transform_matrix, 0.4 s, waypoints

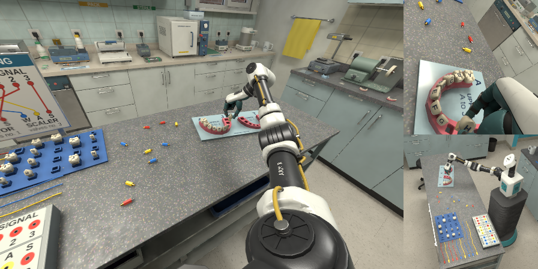R 440 -662 974, 0 0 -100, 88 47 0, 9, tips 16 29 124, 15 61 126, 7 45 62, -10 43 56, -22 42 51. Base. Head -46 35. Camera 99 -71 1385, 51 -58 -63, -71 -70 6
matrix: -0.475 0.880 -0.005 0.440 0.880 0.475 0.000 -0.662 0.002 -0.004 -1.000 0.974; gripper: 0.009; thumb: 0.016 0.029 0.124; index: 0.015 0.061 0.126; middle: 0.007 0.045 0.062; ring: -0.010 0.043 0.056; little: -0.022 0.042 0.051
base: 0.000 0.000 0.000
head: -0.799 0.618

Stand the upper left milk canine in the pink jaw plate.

matrix: -0.475 0.880 -0.004 0.439 0.880 0.475 -0.003 -0.659 -0.001 -0.005 -1.000 0.967; gripper: 0.000; thumb: 0.017 0.045 0.120; index: 0.018 0.045 0.120; middle: 0.007 0.045 0.063; little: -0.021 0.041 0.051
